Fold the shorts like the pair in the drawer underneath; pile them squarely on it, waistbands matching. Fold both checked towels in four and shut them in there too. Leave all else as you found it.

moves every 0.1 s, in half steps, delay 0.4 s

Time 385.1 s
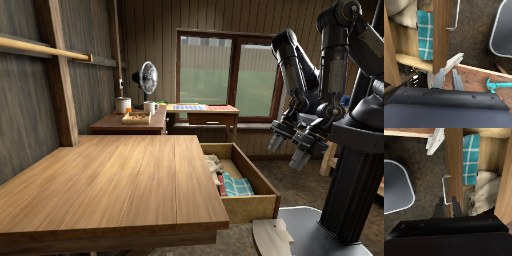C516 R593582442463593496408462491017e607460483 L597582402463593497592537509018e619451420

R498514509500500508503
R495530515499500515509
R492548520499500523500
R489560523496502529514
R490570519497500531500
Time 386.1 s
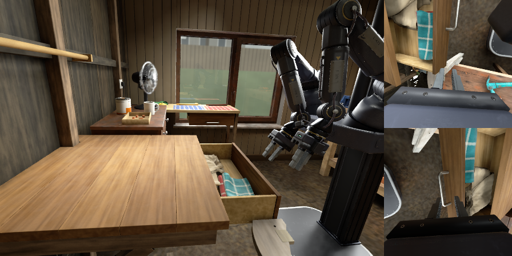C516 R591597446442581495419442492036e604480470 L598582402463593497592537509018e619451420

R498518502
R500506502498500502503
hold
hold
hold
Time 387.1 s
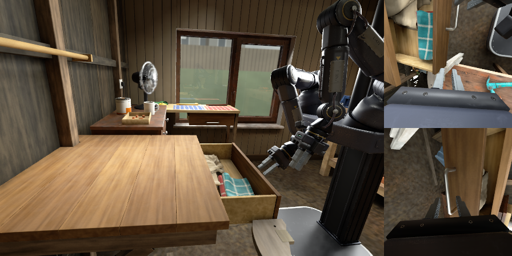C516 R589612448427568493432427494038e604500463 L598582402463593497592537509018e619451420

R461536498
R465534497
R477520499
hold
R502498502
hold
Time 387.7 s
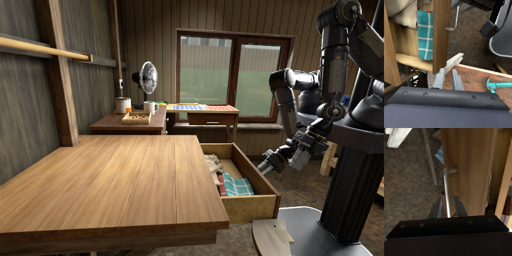C516 R582619448427568494432427494029e603505465 L598582402463593497592537509018e619451420

hold
hold
R502500500500500502470
hold
hold
hold
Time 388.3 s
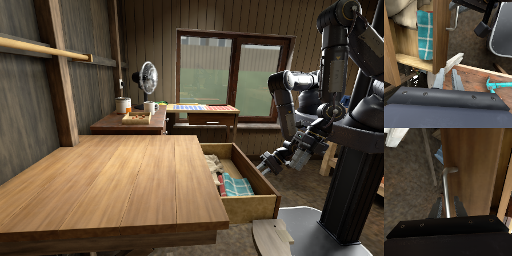C516 R581620448427568494432427493029e603505465 L598582402463593497592537509018e619451420

hold
hold
hold
hold
R492498502
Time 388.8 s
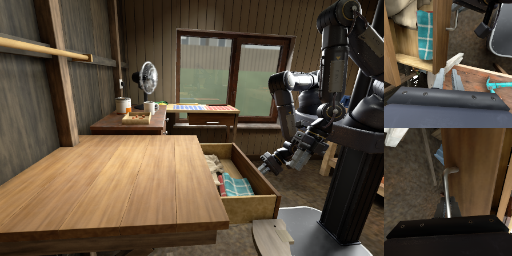C516 R581620448427568494432427493011e603506465 L598582402463593497592537509018e619451420

R480498500
R459498499
R440498497
R431498495
R431498495
R429496495
R429496495
R431496495
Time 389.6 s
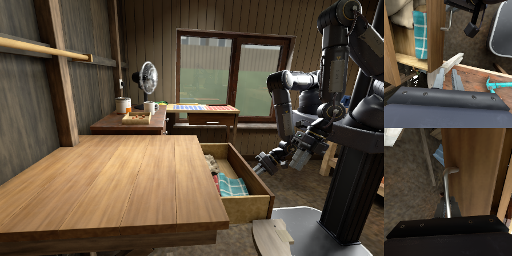C516 R572620447427568494432427493011e601505467 L598582402463593497592538509018e619451420

R431496495
R431496495
R431496495
R431496495
R431496495
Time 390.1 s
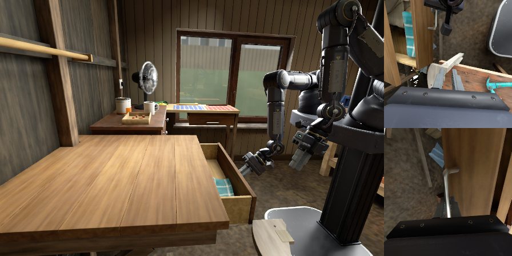C516 R555620445428569494432427493011e599505471 L598582402463593497592538509018e619451420

R431496495
R431496495
R431496495
R433496494
R439496495
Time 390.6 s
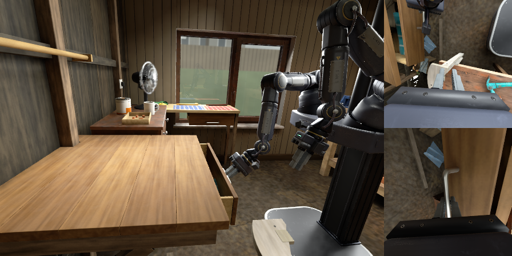C516 R537620444428569494431428493011e598508473 L598582402463593497592538509018e619451420

R454496496
R471496498
R484496499
hold
hold
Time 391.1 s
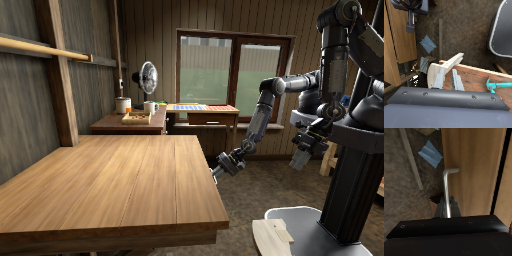C516 R524620442428569494432427493011e598513474 L598582402463593497592538509018e619451420

R492496500
R487496499
R484496499
R482496500
R482496500
R482496500
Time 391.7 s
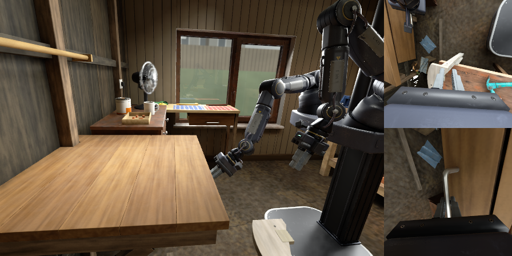C516 R523620442428569494432427493011e598514475 L598582402463593497592538509018e619451420

R484496499
R484496499
R484496499
R482496500
R482496500
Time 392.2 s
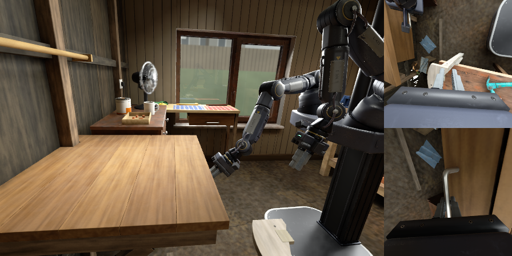C516 R520620442428569494432427493011e598516475 L598582402463593497592538509018e619451420

R484496499
R484496499
R484496499
R484496499
R502498502
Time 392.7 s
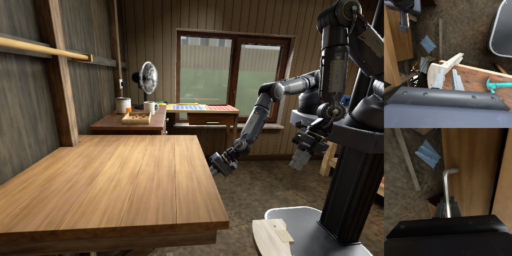C516 R517620442428569494432427493011e598518476 L598582402463593497592538509018e619451420

hold
R502498502500500500500
hold
hold
hold
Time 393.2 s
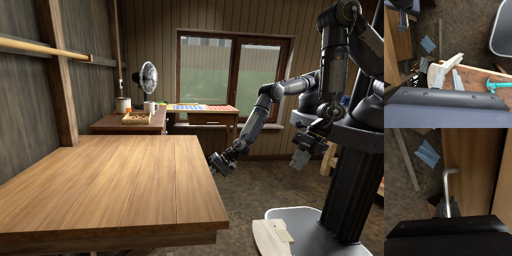C516 R516620442427568494432427493011e598518475 L597582402463593497592537509018e619451420

R500496502498500500520
hold
hold
hold
hold
hold
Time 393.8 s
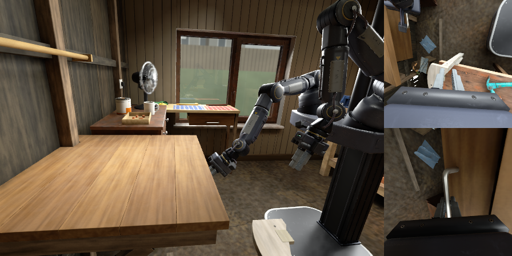C516 R516620442427568494432427493020e598518476 L598582402463593497592537509018e619451420

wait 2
R515488501 L502498502500500500513
R529476502502500500510 L502498502500500500527
R542462503
R550456505502500500527 L502500500500500500540
R554454505
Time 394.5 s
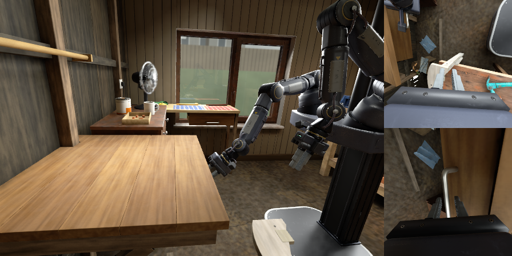C516 R517619442427568494432427494031e598517475 L598582402463593497592537509018e619451420

R557458508499500496528 L500498502500500500527
R558462512501500494500
R560466513500500492516 L500498502500500500513
R565470515500500492500
R565472518500500492516 L502498502500500500513
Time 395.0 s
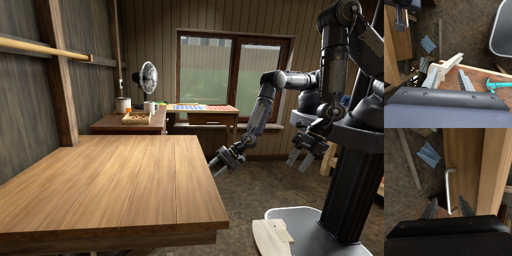C516 R530609443428569494431428493073e597499474 L598582402463593497592537509070e619451420

R568476522500500492500 L502498502
R566480522500500492507 L502498502500500502513
R553488519
R540492514499500496500 L502500500
R521498510
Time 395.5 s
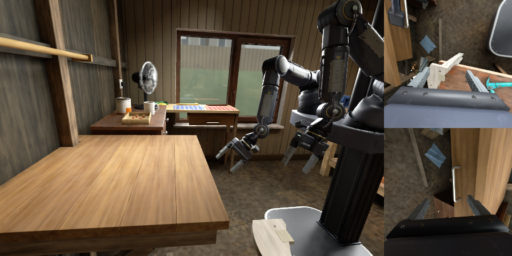C516 R547601447433574494426433493104e598485477 L598582402463593497592537509096e619450420

R507498505
hold
hold
hold
hold
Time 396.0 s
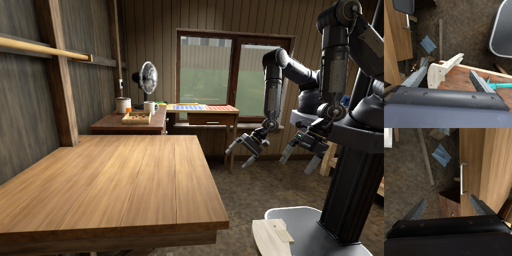C516 R555599450436576494424435493110e598481479 L598582402462593497592538509110e619451420

hold
hold
hold
hold
hold
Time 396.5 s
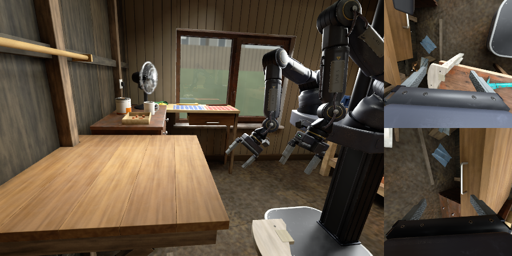C516 R555599450436576494424435493110e598481479 L598582402462593497592538509110e619451420

hold
hold
hold
hold
hold
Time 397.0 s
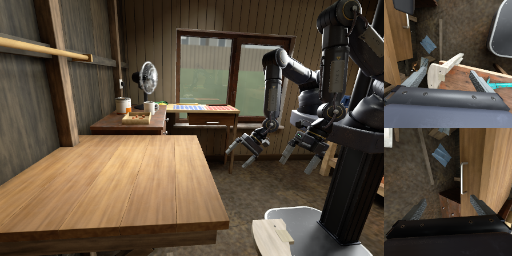C516 R555599450436576494424435493110e598481479 L598582402462593497592538509110e619451420

done
